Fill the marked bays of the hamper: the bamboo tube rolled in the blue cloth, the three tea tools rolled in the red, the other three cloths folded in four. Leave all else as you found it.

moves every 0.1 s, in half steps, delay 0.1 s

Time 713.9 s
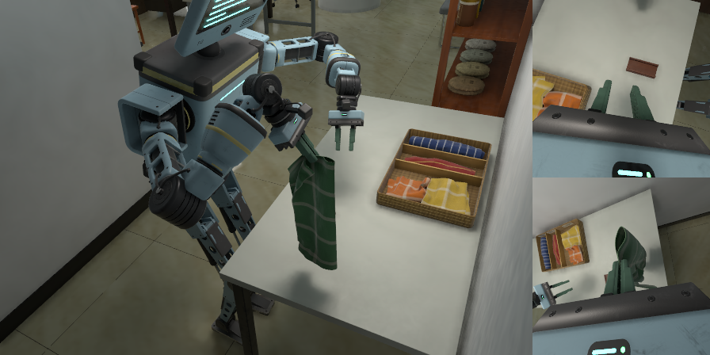C538 R522655466553585494456521413002e446653431 L554709554489581442408514536034e549659664

B502526500
B502528500
B503530500
B503532500
B503534500
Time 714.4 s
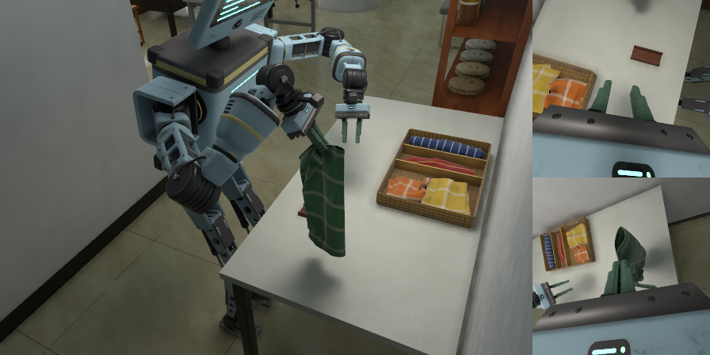C538 R530655478553585494456521413002e454653444 L562709567489581442408514536034e557659677

B503535500
B503537500
B503538500
B503539500
B504539500
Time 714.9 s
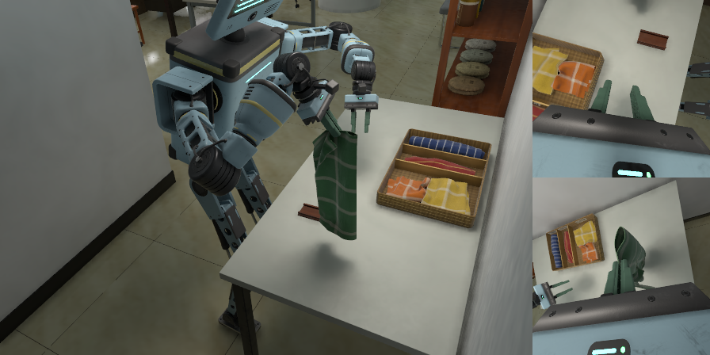C538 R541655495553585494456521413002e465653461 L572709584489581442408514536034e568659694

B504540500
B504540500
B503540500
B503540500
B503539500
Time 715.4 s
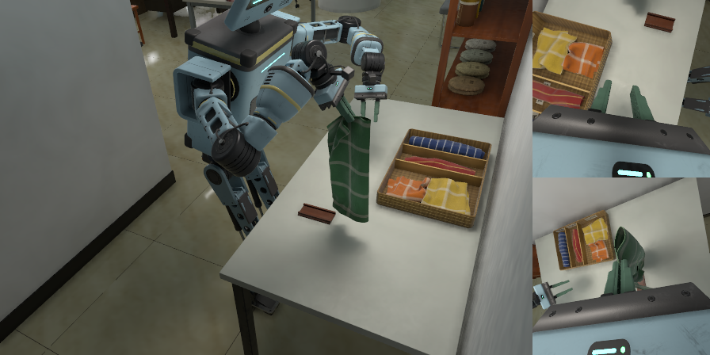C538 R553655513553585494456521413002e476653479 L584709602489581442408514536034e579659712

B503539499
B503538499
B504537500
B503535501
B503533500
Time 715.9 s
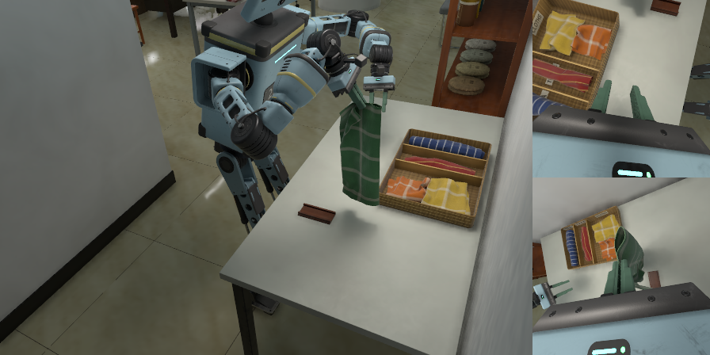C538 R564655531553585494456521413002e487653496 L595709619489581442408514536034e590659729

B503531500
B503530500
B502528500
B502525500
B502523500
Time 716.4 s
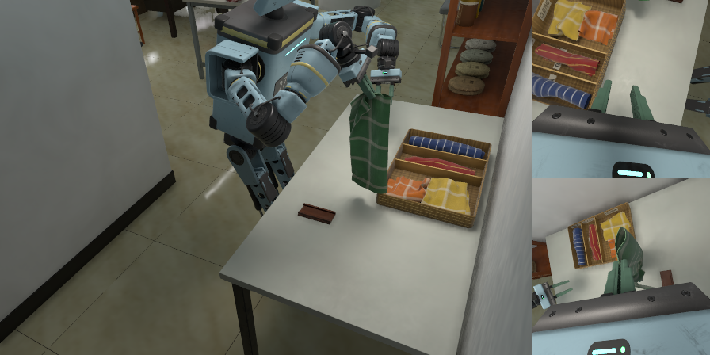C538 R573655544553585494456521413002e495653509 L604709633489581442408514536034e599659742

B502520500
B501517500
B501514500
B501511500
B501508500
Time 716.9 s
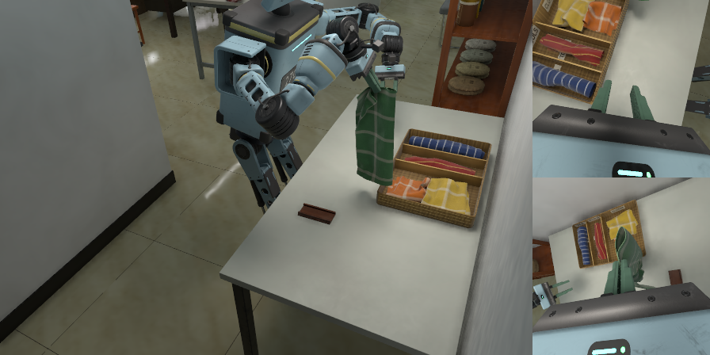C538 R577655552553585494456521413002e500653516 L609709641489580442408514536034e603659749

B500506500
hold
hold
hold
hold
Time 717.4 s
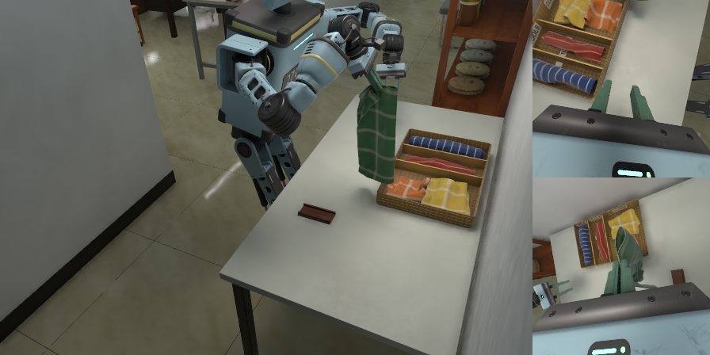C538 R578655554553585494456521413002e501653518 L610709642489581442408514536034e604659751

hold
hold
hold
hold
hold
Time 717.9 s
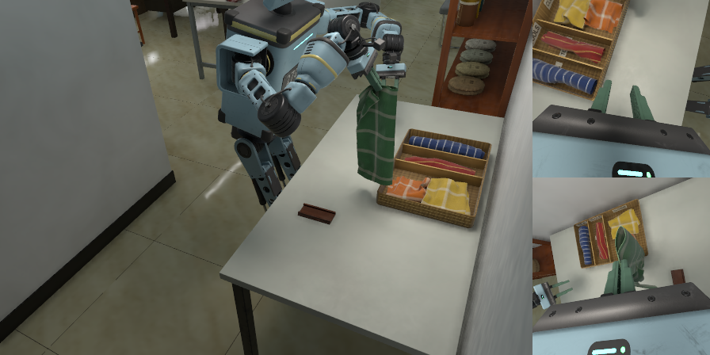C538 R578655554553585494456521413002e501653518 L610709642489581442408514536034e604659751

hold
hold
hold
hold
hold
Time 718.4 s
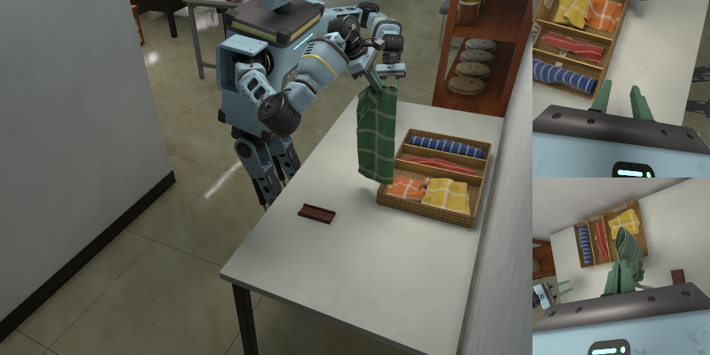C538 R578655554553585494456521413002e501653518 L610709642489581442408514536034e604659751

hold
hold
hold
hold
hold
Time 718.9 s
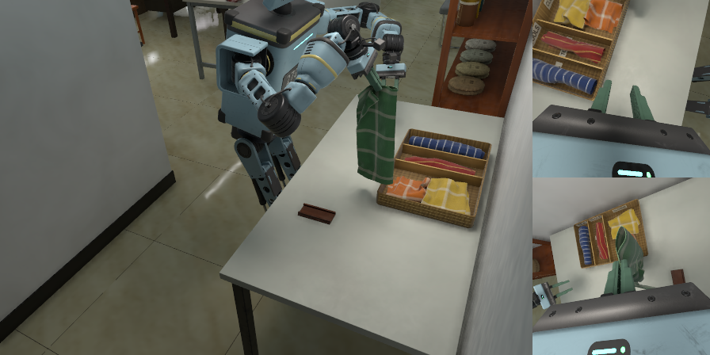C538 R578655554553585494456521413002e501653518 L610709642489581442408514536034e604659751

hold
hold
hold
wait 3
R509500496
R520498490498498501500
